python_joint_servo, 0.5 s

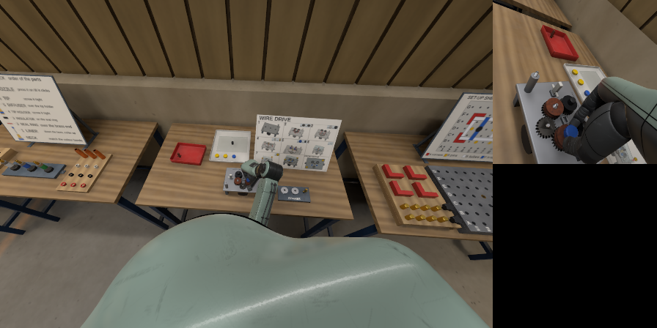R joints 45 2 114 29 -91 -46, 467 -230 116, 0 -1 -100, 99 14 0, 8, tips 19 37 148, 21 74 150, 8 54 76, -14 52 67. Torso joints 719. Base. Head -26 56. Camera 94 -32 887, 50 -25 -83, -44 -90 0
arm.servo_j([0.781, 0.038, 1.991, 0.500, -1.593, -0.805])
arm.gripper.move(0.008)
arm.move_thumb(0.019, 0.037, 0.148)
arm.move_index(0.021, 0.074, 0.150)
arm.move_middle(0.008, 0.054, 0.076)
arm.move_ring(-0.014, 0.052, 0.067)
torso.move(0.719)
base.move(0.000, 0.000, 0.000)
head.move(-0.458, 0.979)

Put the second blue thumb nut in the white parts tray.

arm.servo_j([0.811, 0.232, 1.746, 0.699, -1.925, -1.357])
arm.gripper.move(0.000)
arm.move_thumb(0.021, 0.053, 0.143)
arm.move_index(0.024, 0.056, 0.144)
head.move(-0.455, 0.979)
